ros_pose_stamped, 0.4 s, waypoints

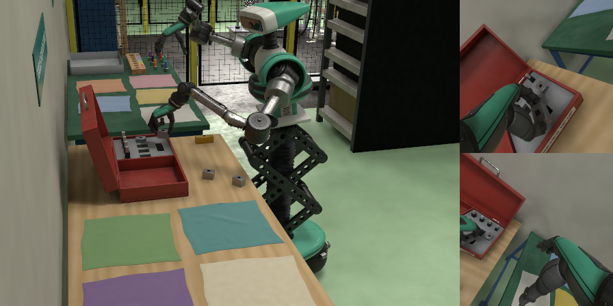R 480 -50 375, 0 0 -100, 100 0 0, 96, tips 15 -12 123, 21 106 124, 4 106 125, -13 107 122, -28 104 102. L 546 191 108, 0 -1 -100, -96 29 0, 37, tips 15 -21 124, 24 -72 125, 7 -73 125, -10 -42 56, -22 -41 51. Base. Camera 697 2283 951, -19 -89 -41, -98 19 2
right_pose: {position: {x: 0.4804, y: -0.0500, z: 0.3751}, orientation: {x: 0.707, y: 0.707, z: 0.000, w: 0.000}}
right_gripper: {position: 0.0960}
right_thumb: {thumb_x: 0.0149, thumb_y: -0.0120, thumb_z: 0.1231}
right_index: {index_x: 0.0211, index_y: 0.1056, index_z: 0.1242}
right_middle: {middle_x: 0.0039, middle_y: 0.1063, middle_z: 0.1253}
right_ring: {ring_x: -0.0126, ring_y: 0.1067, ring_z: 0.1216}
right_little: {little_x: -0.0282, little_y: 0.1043, little_z: 0.1022}
left_pose: {position: {x: 0.5459, y: 0.1914, z: 0.1081}, orientation: {x: 0.594, y: -0.805, z: 0.004, w: 0.005}}
left_gripper: {position: 0.0367}
left_thumb: {thumb_x: 0.0153, thumb_y: -0.0207, thumb_z: 0.1244}
left_index: {index_x: 0.0235, index_y: -0.0724, index_z: 0.1255}
left_middle: {middle_x: 0.0068, middle_y: -0.0726, middle_z: 0.1248}
left_ring: {ring_x: -0.0105, ring_y: -0.0425, ring_z: 0.0557}
left_little: {little_x: -0.0220, little_y: -0.0415, little_z: 0.0510}
base: {forward: 0.0000, left: 0.0000, turn_left: 0.000}

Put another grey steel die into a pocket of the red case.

right_pose: {position: {x: 0.4800, y: -0.0500, z: 0.3752}, orientation: {x: 0.707, y: 0.707, z: 0.000, w: 0.000}}
left_pose: {position: {x: 0.6100, y: 0.1913, z: 0.1073}, orientation: {x: 0.709, y: -0.705, z: 0.003, w: -0.001}}
left_gripper: {position: 0.0220}
left_thumb: {thumb_x: 0.0171, thumb_y: -0.0416, thumb_z: 0.1193}
left_index: {index_x: 0.0228, index_y: -0.0606, index_z: 0.1225}
left_middle: {middle_x: 0.0064, middle_y: -0.0630, middle_z: 0.1220}
left_ring: {ring_x: -0.0098, ring_y: -0.0417, ring_z: 0.0566}
left_little: {little_x: -0.0214, little_y: -0.0410, little_z: 0.0519}
base: {forward: 0.0003, left: -0.0003, turn_left: 0.000}
